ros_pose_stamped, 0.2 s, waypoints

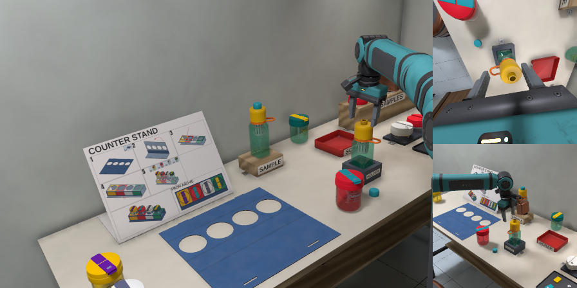R 632 -321 1029, 12 -1 -99, 97 20 12, 69. Camera -263 613 1534, 83 -38 -41, -46 -88 -10
pose: {position: {x: 0.6315, y: -0.3212, z: 1.0290}, orientation: {x: 0.632, y: 0.773, z: 0.033, w: 0.051}}
gripper: {position: 0.0685}

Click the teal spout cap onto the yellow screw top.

pose: {position: {x: 0.6086, y: -0.3097, z: 1.0134}, orientation: {x: 0.448, y: 0.890, z: 0.040, w: 0.075}}
